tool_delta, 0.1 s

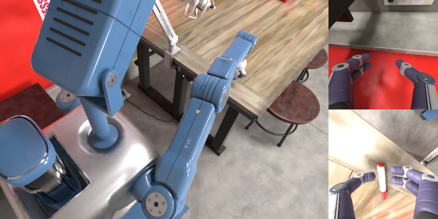R 323 725 707, 3 99 16, -99 0 14, 30, tips 0 -24 130, 12 22 130, -12 23 130. L -314 986 1164, -34 74 58, -78 12 -62, 56, tips 0 37 145, 12 -36 147, -12 -36 147. Camera 1491, 3 81 58, 100 -3 0

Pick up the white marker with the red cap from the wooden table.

R499498506500500500500t500500500i500500499m500501500 L500500500t500500501i500500500m500500500
